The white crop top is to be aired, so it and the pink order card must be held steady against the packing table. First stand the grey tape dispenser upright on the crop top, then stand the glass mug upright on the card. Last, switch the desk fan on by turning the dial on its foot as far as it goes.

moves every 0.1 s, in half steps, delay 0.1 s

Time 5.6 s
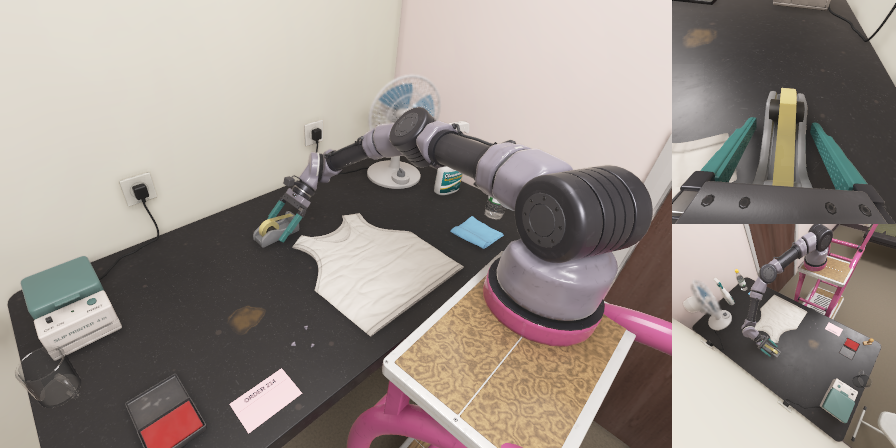C536 R455690490443566451435500576063e553597466

R499496498500500500460
R499496498500500500490
R499494498500500500490
R499484498500500500490
R499470498
R499452498e517466511
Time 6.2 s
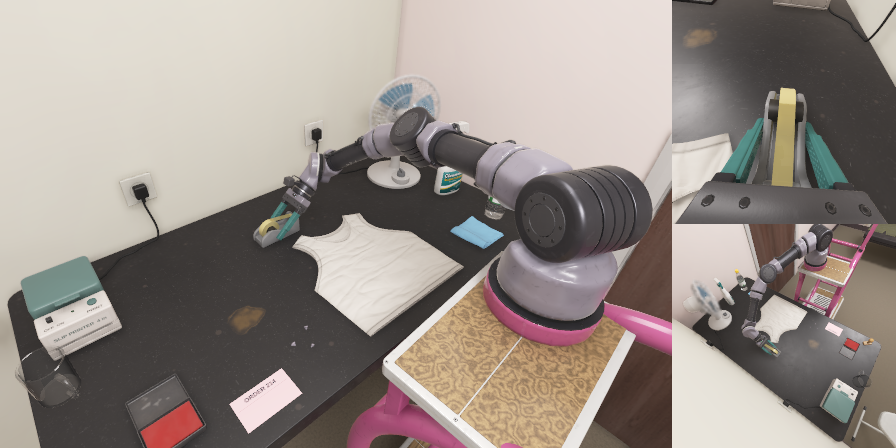C536 R455688490443566451435500576054e553595466

R501440497
R502444499
R500458500
R499478498
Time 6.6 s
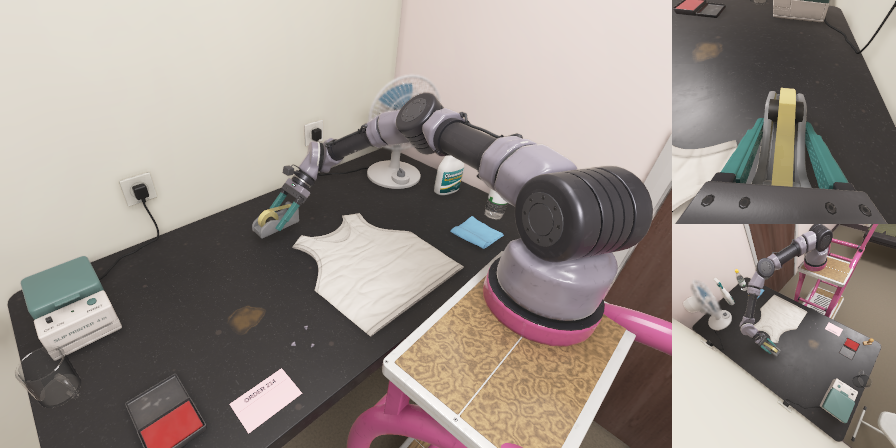C536 R455679491443566451435500576054e556587468

hold
hold
R503496497
R520492489500508500500
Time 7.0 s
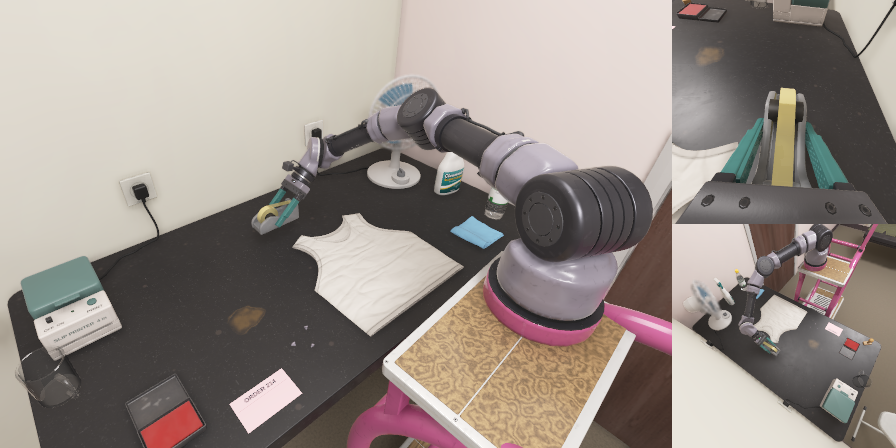C536 R455677491443566451435500576054e556586468

R540488480502516499500
R562482472500522500500
R575482466500526500500
R590482461500532500500e631444512
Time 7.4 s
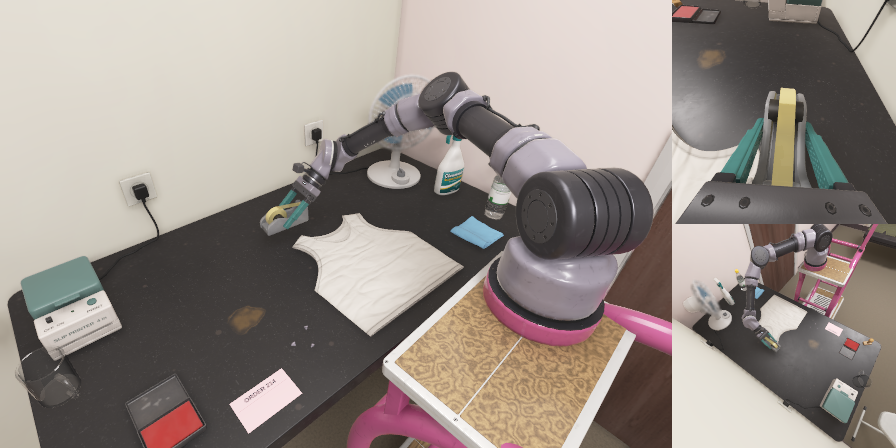C536 R466675486437566460447500585054e574575473

R599482455500534500500
R605484453500536500500
R604488452498536501500
R604492452498536501500
